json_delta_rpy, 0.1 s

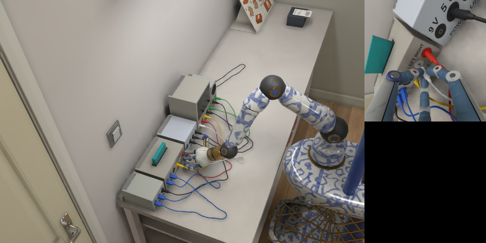R 637 232 869, 80 5 -60, -60 -3 -80, 7, tips 0 -12 144, 11 4 145, -10 4 145. Base. Camera 68 1230 2287, 35 -61 -71, -90 -43 -8

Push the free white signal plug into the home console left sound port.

{"arm": {"position": {"x": 2.3, "y": -0.2, "z": 0.3}, "grip": 0.00}}
